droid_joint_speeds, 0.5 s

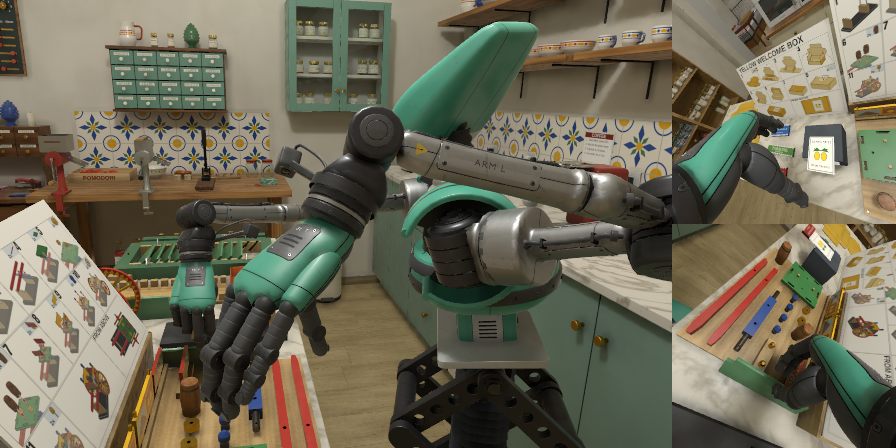R joints 89 -16 -71 43 89 -84 -56, 493 190 938, 8 -19 -98, -36 91 -21, 17, tips 15 31 125, 24 63 125, 6 63 126, -10 40 66, -21 39 59. L joints 77 143 -50 125 93 -75 47, 235 567 1130, 1 0 -100, -57 -82 -1, 96, tips 15 12 123, 21 -106 124, 4 -106 125, -13 -107 122, -28 -104 102. Torso joints 231. Base. Camera 105 936 1366, 19 -95 -25, -98 -20 2

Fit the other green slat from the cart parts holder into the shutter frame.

[-0.01, 0.07, -0.22, 0.06, 0.17, 0.14, -0.02, 0.82, 0.000, 0.000, 0.000, 0.000, 0.000, 0.000, 0.000, 0.000, 0.000, 0.000, 0.000, 0.000, 0.000, 0.000, 0.000, 0.00, 0.00, 0.00, 0.00, 0.00, 0.00, 0.00, 0.00, 0.000, 0.000, 0.000, 0.000, 0.000, 0.000, 0.000, 0.000, 0.000, 0.000, 0.000, 0.000, 0.000, 0.000, 0.000, 0.001, 0.000, 0.000, 0.000]
